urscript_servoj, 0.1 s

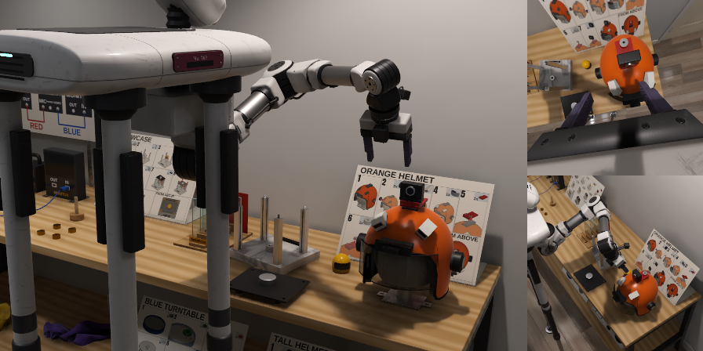R joints -4 114 73 114 83 106 -116, 537 -342 402, 42 4 -91, 10 -100 0, 82. Torso joints 682. Base. Camera -865 -942 752, 80 55 -26, 57 -82 2
servoj([-0.0637, 1.9946, 1.2756, 1.9836, 1.4555, 1.8557, -2.0314])
rq_move(64)
set_torso([0.682])
set_base([0.000, 0.000, 0.0000])

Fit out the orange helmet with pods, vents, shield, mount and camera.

servoj([-0.0849, 1.9973, 1.2312, 2.0465, 1.4113, 1.8810, -2.0848])
rq_move(0)
set_torso([0.684])
set_base([0.000, 0.000, -0.0001])
